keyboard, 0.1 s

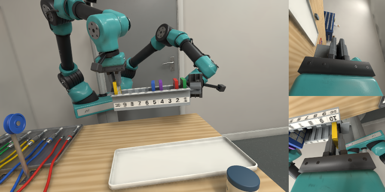R -116 85 558, 3 97 25, -100 2 7, 11. L 173 132 521, -32 0 -95, 0 -100 0, 8. Camera 291, -2 26 97, 100 9 0

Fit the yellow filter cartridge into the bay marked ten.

R> f5 x11 L> x8
